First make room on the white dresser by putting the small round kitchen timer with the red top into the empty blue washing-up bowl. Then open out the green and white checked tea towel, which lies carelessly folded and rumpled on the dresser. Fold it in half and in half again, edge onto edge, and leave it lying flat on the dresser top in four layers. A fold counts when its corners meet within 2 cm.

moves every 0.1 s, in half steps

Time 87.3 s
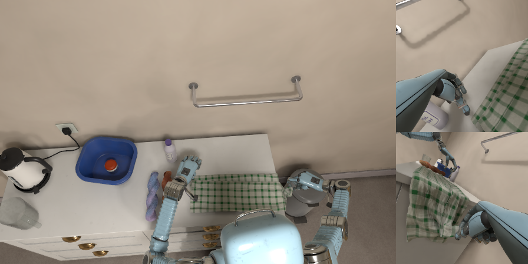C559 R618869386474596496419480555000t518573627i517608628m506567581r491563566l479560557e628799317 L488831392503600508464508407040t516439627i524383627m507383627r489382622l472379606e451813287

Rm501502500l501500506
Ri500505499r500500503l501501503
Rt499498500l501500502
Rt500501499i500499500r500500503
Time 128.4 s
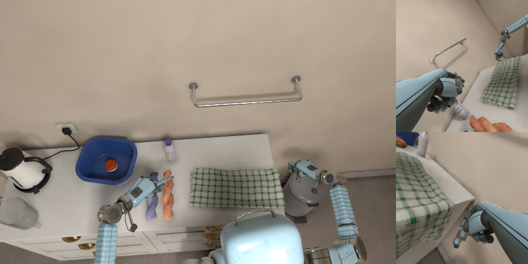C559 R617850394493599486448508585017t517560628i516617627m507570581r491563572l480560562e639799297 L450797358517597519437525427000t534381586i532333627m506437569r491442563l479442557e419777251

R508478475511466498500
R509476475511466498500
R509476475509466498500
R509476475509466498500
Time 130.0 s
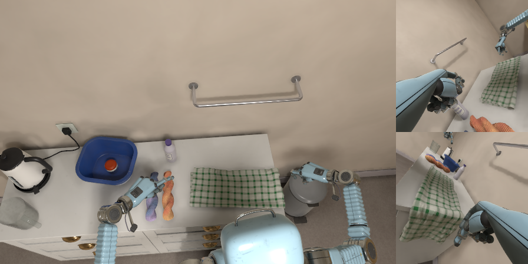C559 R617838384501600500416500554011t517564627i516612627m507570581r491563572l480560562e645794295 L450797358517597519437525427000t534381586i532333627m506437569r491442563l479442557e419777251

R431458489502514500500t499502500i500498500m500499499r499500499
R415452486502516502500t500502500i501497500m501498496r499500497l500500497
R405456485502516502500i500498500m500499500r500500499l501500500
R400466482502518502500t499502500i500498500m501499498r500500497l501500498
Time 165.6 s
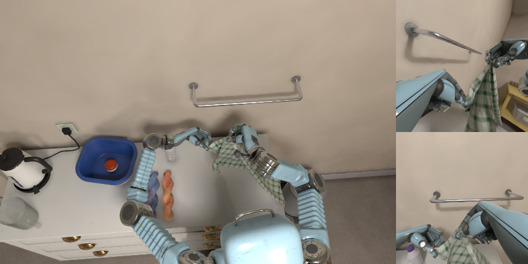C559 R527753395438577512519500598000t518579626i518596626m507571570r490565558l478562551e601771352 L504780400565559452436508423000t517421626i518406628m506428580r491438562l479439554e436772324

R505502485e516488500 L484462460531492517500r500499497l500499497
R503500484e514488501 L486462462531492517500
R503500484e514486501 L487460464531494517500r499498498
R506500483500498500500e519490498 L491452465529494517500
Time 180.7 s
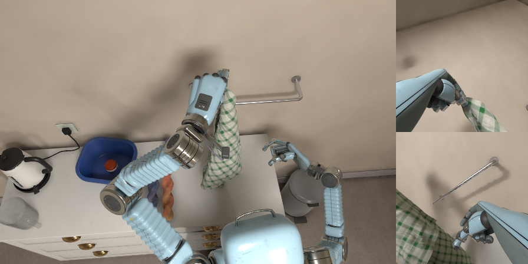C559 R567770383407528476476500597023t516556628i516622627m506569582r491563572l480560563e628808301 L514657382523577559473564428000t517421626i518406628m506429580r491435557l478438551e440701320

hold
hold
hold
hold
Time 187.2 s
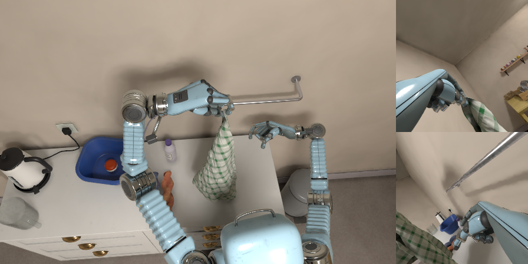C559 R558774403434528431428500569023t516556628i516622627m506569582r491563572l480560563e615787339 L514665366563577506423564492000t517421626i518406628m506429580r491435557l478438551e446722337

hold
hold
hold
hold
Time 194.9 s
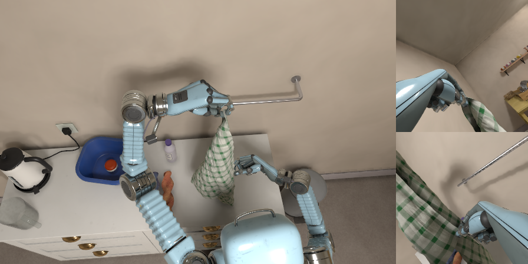C559 R532771366414529457456501590000t519582625i519594628m507569581r491562562l479561554e617812306 L514665366563577506423564492000t517421626i518406628m506429580r491435557l478438551e446722336

Rl500501497
Rr499501498l500501497
Rr499502498
hold
Rr500502499
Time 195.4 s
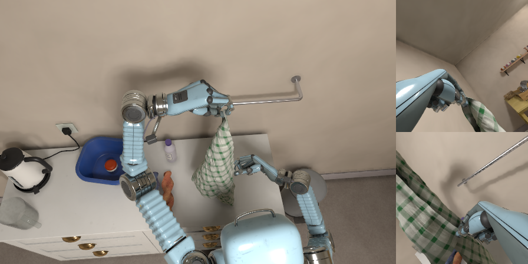C559 R532771366414529457456501590000t519582625i519594628m507569581r490563559l478562551e617812306 L514665366563577506423564492000t517421626i518406628m506429580r491435557l478438551e446722336

Rr500502499
hold
hold
hold
R502498500
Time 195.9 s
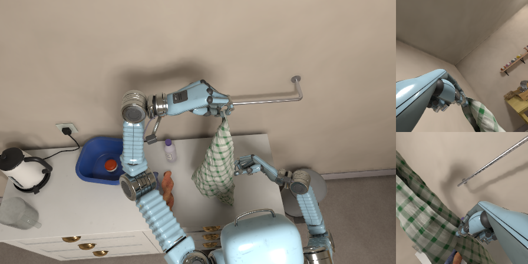C559 R532771366414529457456501590000t519582625i519594628m507569581r490565558l478562551e617812306 L514665366564577506423564492000t517421626i518406628m506429580r491435557l478438551e446722336

R510492502502502498500 L496500499498496500500
R524484503505502495500 L490502498496490499500
R544470506510504490500 L480504496496482501500
R562456507516506485500 L471504494493474503500
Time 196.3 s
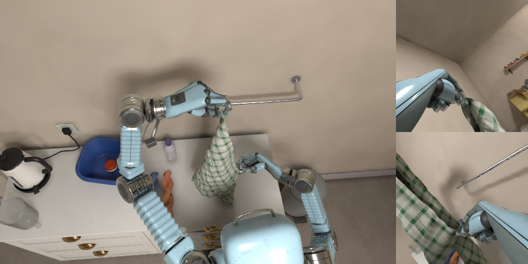C559 R538767368415534461458499591000t519582625i519594628m507569581r490565558l478562551e622809308 L512666366563577509424563485000t517421626i518406628m506429580r491435557l478438551e443723334

R576446508519508480500 L465506492491470502500
R580440509519508478500e554446524 L463508492491468502500
R578436507519508480500 L463510490491466504500
R575432502519508480500 L464512488491466504500
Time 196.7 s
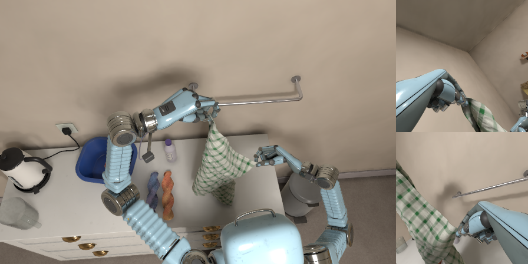C559 R555756370419552472463492592000t519582625i519594628m507569581r490565558l478562551e633797313 L504668365558580519429560462000t517421626i518406628m506429580r491435557l478438551e432723324

R571424495521508478500 L467514483491468502500
R568418490522508476500 L467516481491472502500
R563414485522508476500 L470516479493472503500m501501496
R558412480522508476500 L473518476493472505500
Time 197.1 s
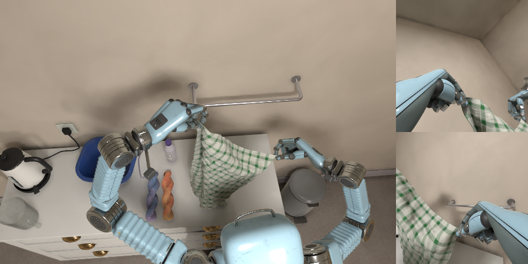C559 R570739369429569487467483593000t519583625i519594628m507569581r490565558l478562551e645780316 L496672361551582527440556443000t517421626i518406628m506429580r491435557l478438551e424723311

R553410475521510478500e535416510 L475518474491472504500
R549412472521510478500e529416506 L475518472491474502500e474488431
R540418468519508478500 L480518471493476503500
R533426462517506479500 L482516469493476503500
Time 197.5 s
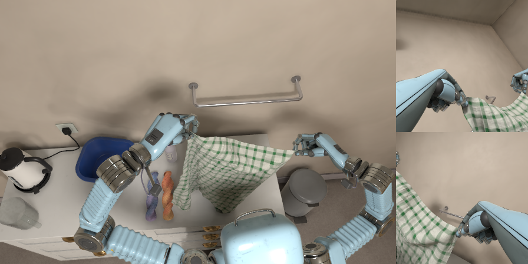C559 R581721364441581503469474592000t519583625i519594628m507569581r490565558l478562551e652762316 L491676356544584531452551429000t517421626i518406628m507429580r491435557l478438551e418721297

R525436460516506485500 L483516466493480503500
R520444463513506488500 L486516462495484503500
R514448462511504488500 L489516459495484503500
R511450459511504488500 L491516457496484501500
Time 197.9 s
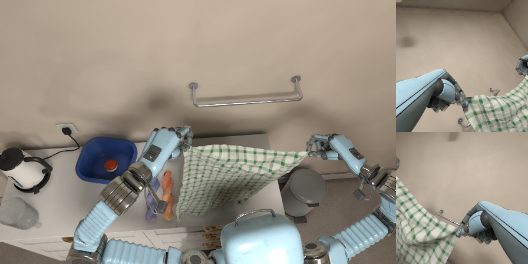C559 R586709357450585513470469590000t519583625i519594628m507569581r490565558l478562551e655748313 L488679349538586534461548422000t517421626i518406628m507429580r491435557l478438551e416720284

R510450455511504488500 L491516455496484501500
R508452453511504488500 L493516456493484503500
R506454454511506488500 L493514458493484503500
R506452452510504490500 L493514458495484503500
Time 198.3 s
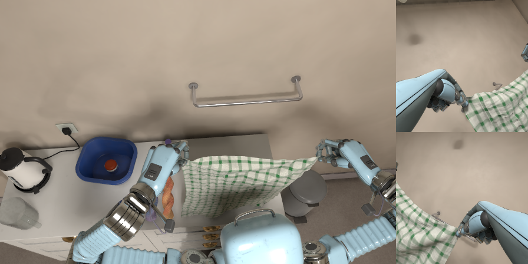C559 R589697346460589523470463588000t519583625i519594628m507569581r490565558l478562551e657736307 L486683338532588536472545415000t517421626i518406628m507429580r491435557l478438551e415721280

R506454452510504490500 L493514458496486501500
R506456456510504490500 L495514458496486501500
R504464464508504492500 L495510468495488503500
R504474474506502493500 L497506477495492503500
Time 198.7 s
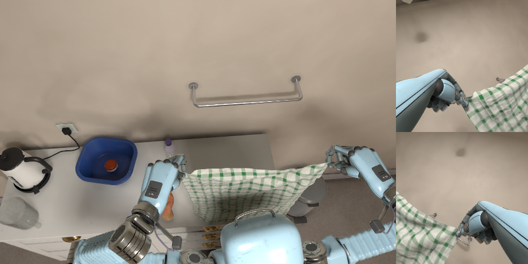C559 R590688337467589531470459586000t519583625i519594628m507569581r490565558l478562551e658726299 L484686330528589537481543411000t517421626i518406628m507429580r491435557l478438551e415720278

R503488488 L499504487
hold
hold
hold
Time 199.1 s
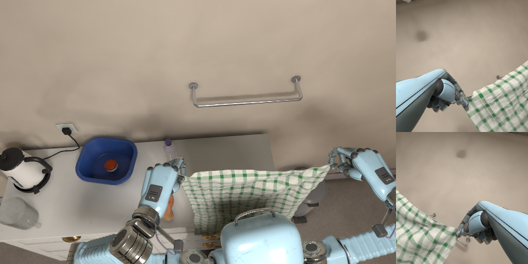C559 R591687336469589532470459586000t519583625i519594628m507569581r490565558l478562551e658724298 L484687328527589536482541411000t517421626i518406628m507429580r491435557l478438551e415719277

hold
hold
hold
hold
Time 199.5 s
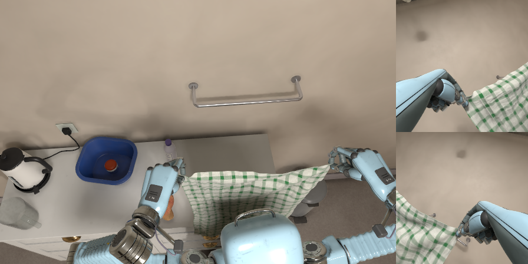C559 R591687336469589532470459586000t519583625i519594628m507569581r490565558l478562551e658724298 L484687328527589536482541411000t517421626i518406628m507429580r491435557l478438551e415719277

hold
hold
hold
hold
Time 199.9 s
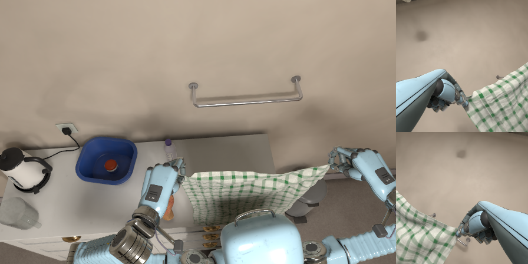C559 R591687336469589532470459586000t519583625i519594628m507569581r490565558l478562551e658724298 L484687328527589536482541411000t517421626i518406628m507429580r491435557l478438551e415719277

hold
hold
hold
hold
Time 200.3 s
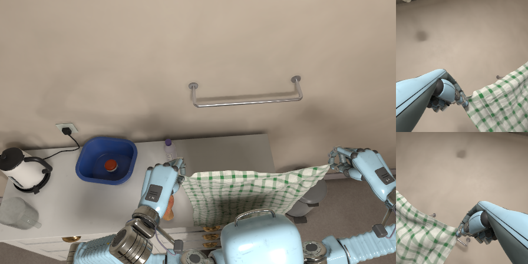C559 R591687336469589532470459586000t519583625i519594628m507569581r490565558l478562551e658724298 L484687328527589536482541411000t517421626i518406628m507429580r491435557l478438551e415719277

hold
hold
hold
hold
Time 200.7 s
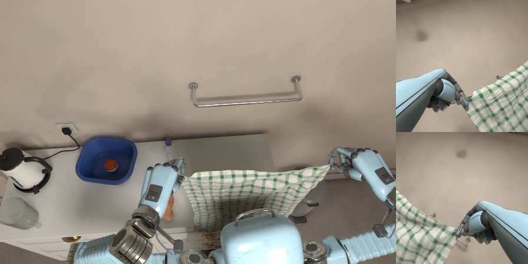C559 R591687336469589532470459586000t519583625i519594628m507569581r490565558l478562551e658724298 L484687328527589536482541411000t517421626i518406628m507429580r491435557l478438551e415719277

hold
hold
hold
hold
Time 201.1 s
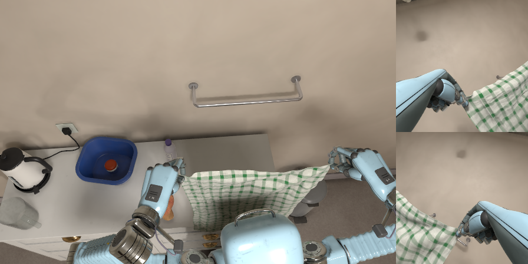C559 R591687336469589532470459586000t519583625i519594628m507569581r490565558l478562551e658724298 L484687328527589536482541411000t517421626i518406628m507429580r491435557l478438551e415719277

hold
hold
hold
hold
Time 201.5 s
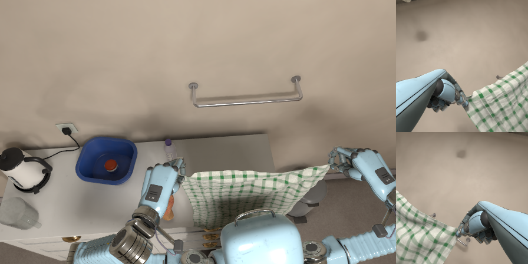C559 R591687336469589532470459586000t519583625i519594628m507569581r490565558l478562551e658724298 L484687328527589536482541411000t517421626i518406628m507429580r491435557l478438551e415719277

hold
hold
hold
hold
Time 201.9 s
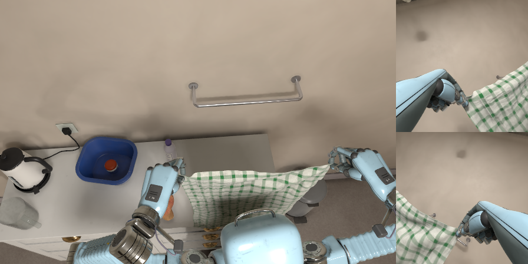C559 R591687336469589532470459586000t519583625i519594628m507569581r490565558l478562551e658724298 L484687328527589536482541411000t517421626i518406628m507429580r491435557l478438551e415719277

hold
hold
hold
hold
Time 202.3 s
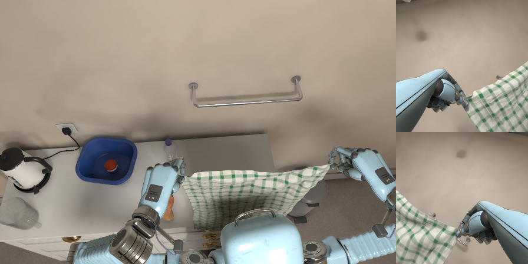C559 R591687336469589532470459586000t519583625i519594628m507569581r490565558l478562551e658724298 L484687328527589536482541411000t517421626i518406628m507429580r491435557l478438551e415719277

hold
hold
hold
hold
hold
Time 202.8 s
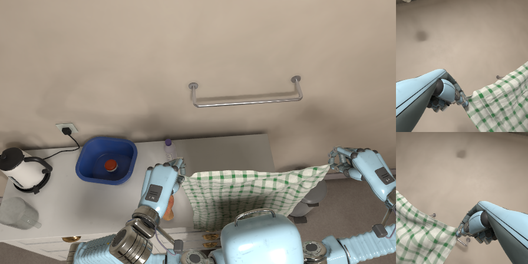C559 R591687336469589532470459586000t519583625i519594628m507569581r490565558l478562551e658724298 L484687328527589536482541411000t517421626i518406628m507429580r491435557l478438551e415719277

R500508500 L498508502
R499518504 L493518503
R497526512 L492526510
R496528518 L492530519
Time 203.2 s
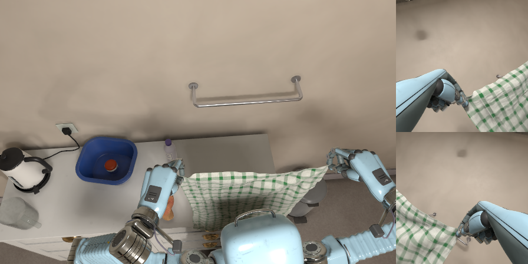C559 R590690337469589532470459586000t519583625i519594628m507569581r490565558l478562551e658727301 L483690329527589536482541411000t517421626i518406628m507429580r491435557l478438551e415723282

R497526532 L493526533
R498520549 L494520548
R496518556 L496518556
R495518558 L496518556
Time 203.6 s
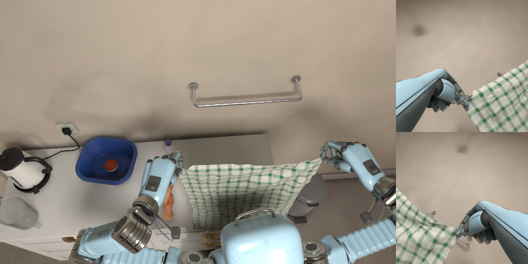C559 R590695346469590531469459586000t519583625i519594628m507569581r490565558l478562551e657733305 L482695339527590536482541411000t517421626i518406628m507429580r491435557l478438551e414729288

R496518556 L496518556
R496520554 L496518556
R496522556e495526521 L496522556
R496524556 L498526557
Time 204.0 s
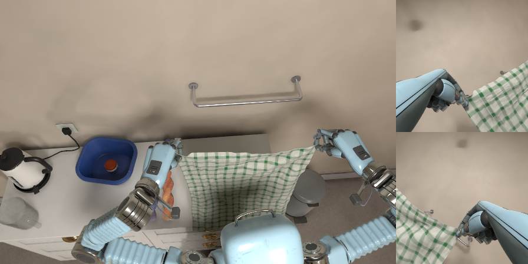C559 R589700359469590531469459586000t519583625i519594628m507569581r490565558l478562551e657737309 L481700351527590535482541411000t517421626i518406628m507429580r491435557l478438551e414733291

R495528558502502498500 L497530559502498502500
R498532557503502497500 L496532556
R496532554 L496532554502500502500e503532525
R495532552502500498500 L497532553502500502500e503530525
